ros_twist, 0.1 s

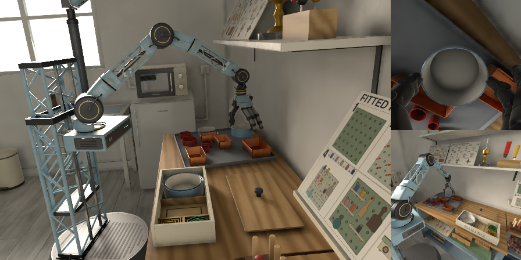R 805 292 114, 3 -1 -100, 77 -63 3, 120, tips 0 -75 176, 30 106 170, 0 69 178, -30 106 171. Camera 789 -1322 604, -15 94 -30, 99 14 -6

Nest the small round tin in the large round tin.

twist: {linear: {x: -0.097, y: -0.222, z: 0.050}, angular: {x: -0.01, y: 0.03, z: -0.08}}
gripper: {position: 0.105}
thumb: {thumb_x: 0.000, thumb_y: 0.000, thumb_z: 0.000}
index: {index_x: 0.000, index_y: -0.029, index_z: 0.010}
middle: {middle_x: 0.000, middle_y: 0.000, middle_z: 0.000}
ring: {ring_x: 0.000, ring_y: -0.014, ring_z: 0.005}
